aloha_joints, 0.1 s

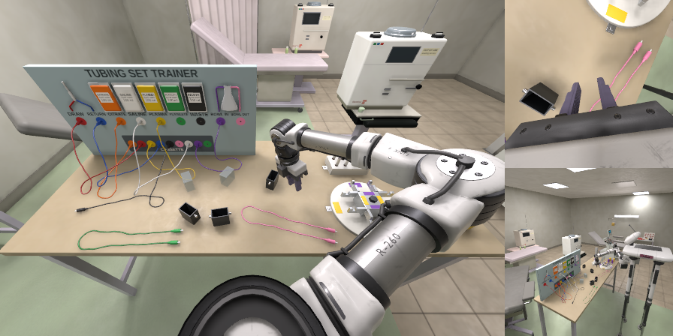R joints 64 108 -103 109 -86 87 102, 687 -156 106, -8 -29 -95, -85 -48 22, 32. Torso joints 684. Base. Head 0 45. Camera 251 0 628, 71 0 -71, 0 -100 0
[1.116, 1.885, -1.790, 1.908, -1.495, 1.526, 1.788, 0.29, 0.684, 0.000, 0.000, 0.000, 0.001, 0.786]

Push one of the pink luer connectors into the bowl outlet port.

[1.152, 1.937, -1.837, 2.000, -1.544, 1.572, 2.083, 0.29, 0.683, 0.000, 0.000, 0.000, 0.003, 0.786]
